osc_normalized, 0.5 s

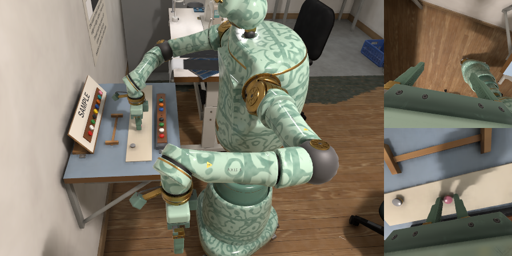R 474 -72 875, -1 0 -100, -3 -100 0, 28. L 365 546 1056, 0 0 -100, 0 -100 0, 110. Base. Camera 400 966 1712, -11 -76 -64, -99 12 3

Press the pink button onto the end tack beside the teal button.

[0.000, 0.005, -0.009, 0.000, 0.000, 0.000, 1.00, 0.000, 0.000, 0.000, 0.000, 0.000, 0.000, -1.00, 0.000, 0.000, 0.000]
